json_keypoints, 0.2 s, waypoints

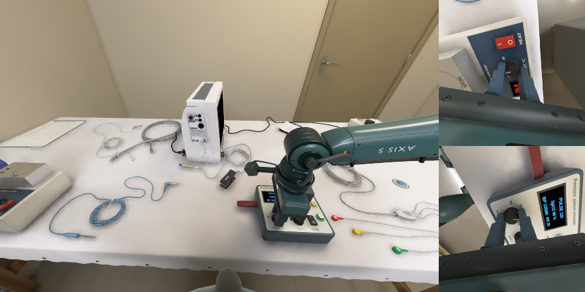R 340 -134 63, 0 0 -100, 99 -10 0, 23. L 331 618 89, 1 1 -100, -90 44 0, 24. Base. Camera 118 4 426, 82 4 -57, 5 -100 0
{"right": {"points": [340.3, -134.3, 183.4, 318.5, -131.7, 63.5, 361.5, -136.2, 63.4]}, "left": {"points": [329.9, 616.7, 208.7, 311.0, 627.7, 88.7, 350.3, 608.5, 88.7]}, "base": [0.0, 0.0, 0.000]}

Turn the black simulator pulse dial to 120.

{"right": {"points": [340.4, -134.4, 183.4, 312.2, -131.1, 63.4, 368.1, -136.9, 63.3]}, "left": {"points": [329.7, 616.9, 208.6, 305.5, 630.6, 88.6, 355.6, 606.2, 88.6]}, "base": [-0.1, 0.6, 0.000]}
